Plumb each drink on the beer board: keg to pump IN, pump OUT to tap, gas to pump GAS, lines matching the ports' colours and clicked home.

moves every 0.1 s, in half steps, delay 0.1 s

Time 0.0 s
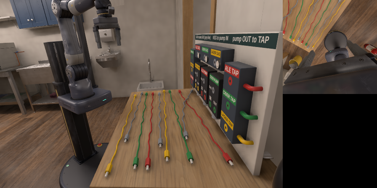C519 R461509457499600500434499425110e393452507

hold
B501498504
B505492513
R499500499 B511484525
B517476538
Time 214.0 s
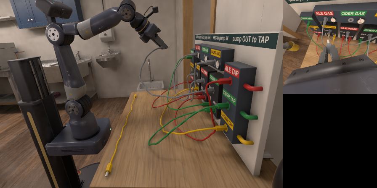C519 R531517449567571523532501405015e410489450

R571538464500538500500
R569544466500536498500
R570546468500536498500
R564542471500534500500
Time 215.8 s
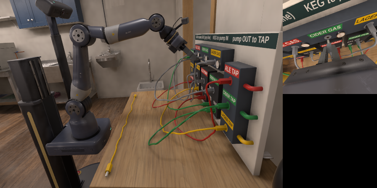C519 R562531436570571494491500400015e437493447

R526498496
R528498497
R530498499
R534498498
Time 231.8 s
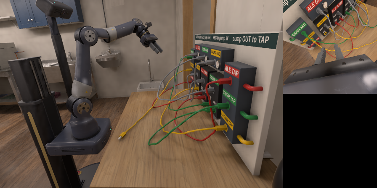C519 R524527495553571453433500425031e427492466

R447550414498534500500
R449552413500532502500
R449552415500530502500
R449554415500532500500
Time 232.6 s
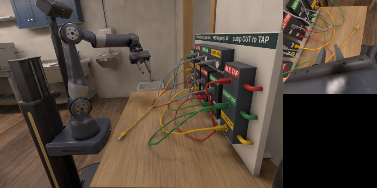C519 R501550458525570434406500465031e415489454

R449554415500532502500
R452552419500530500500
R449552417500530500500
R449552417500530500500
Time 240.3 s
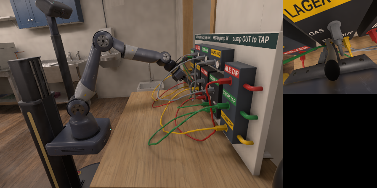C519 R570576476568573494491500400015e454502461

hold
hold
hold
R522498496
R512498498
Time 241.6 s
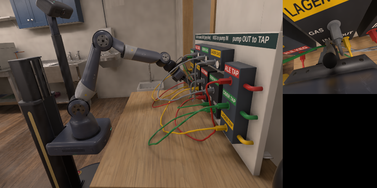C519 R569576476571570494491500400026e452500461

hold
R488494500
R472486503
R452470504
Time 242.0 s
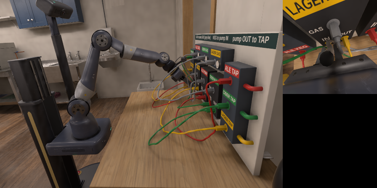C519 R567575476571570494491500400026e449499461

R434452505
R426440504
R422432505
R422428505
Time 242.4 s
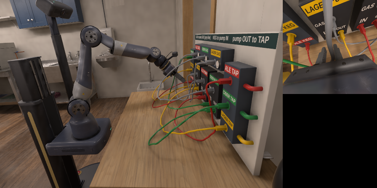C519 R553565478571570494491500400026e433492458

R422426507
R423428501
R423430489
R428436470500500502534
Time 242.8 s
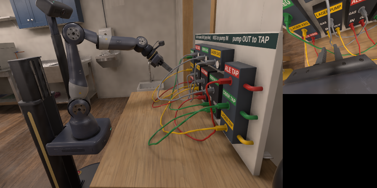C519 R536549478571570494491500400026e414489452

R430442449
R441456429
R455470414
R464478405
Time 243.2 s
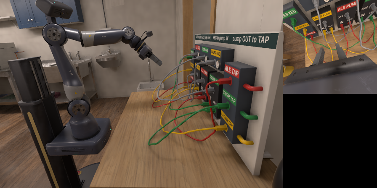C519 R522537466571571494491500400049e397489448

R468484404
R469484400
R471486399
R470486397
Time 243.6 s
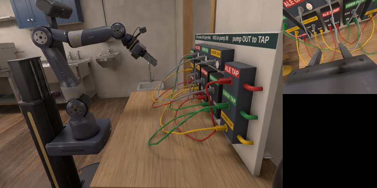C519 R515534445570571494491501400060e388491452

R470486397
R471486399
R471486399
R471486401
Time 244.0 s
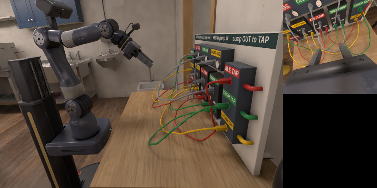C519 R508531422570571494491501400060e389491459

R471488401
R471488399498500498500
R470486397
R470486397
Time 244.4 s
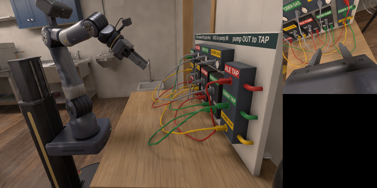C519 R501528401571570494491501400060e398490460

R471488401
R472488405
R472488405
R476490419
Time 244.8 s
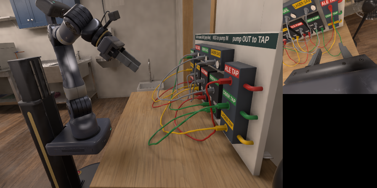C519 R494524376571570494491501400060e407489451

R482492442
R490494467
R496498487
hold
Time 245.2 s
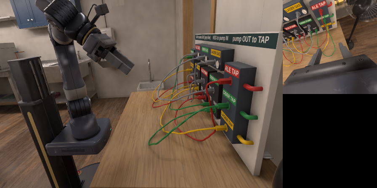C519 R491523368571570494491501400060e410489446

hold
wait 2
R502500502
hold
hold
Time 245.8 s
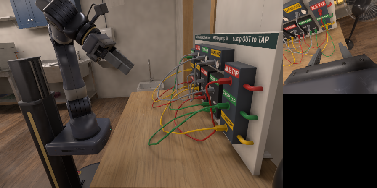C519 R492523368571570494491500400060e410489446

hold
hold
hold
hold
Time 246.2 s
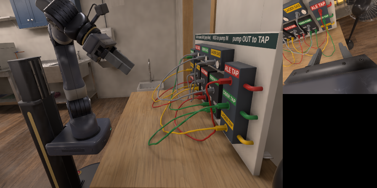C519 R492523368571570494491500400060e410489446

hold
hold
hold
hold
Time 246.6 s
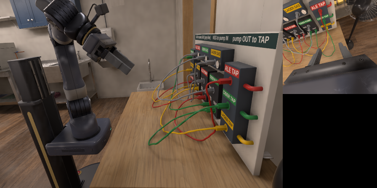C519 R492523368571570494491500400060e410489446

done
